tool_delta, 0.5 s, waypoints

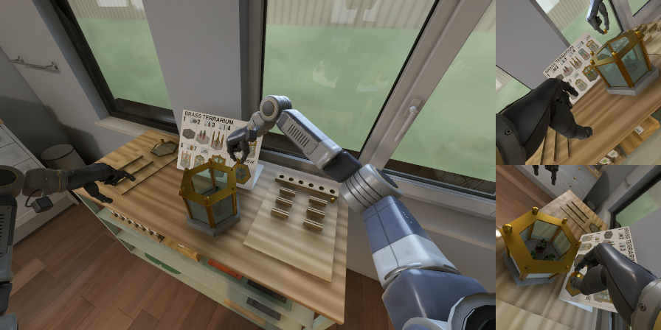R -33 419 513, 0 100 0, -91 0 41, 4, tips 15 34 124, 16 60 125, 7 45 63, -10 43 56, -22 42 51. L -411 448 398, 22 94 26, -60 34 -73, 51, tips 15 -2 124, 15 -92 125, 6 -44 74, -10 -40 66, -21 -39 60. Base. Camera 650, 0 66 76, 100 0 0

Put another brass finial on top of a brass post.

R512525515499500500496t501508498i501491497m500500500r500500500l500500500 L500500500500500500501t500500500i500500500m500500500r500500499l500500500 B500499500
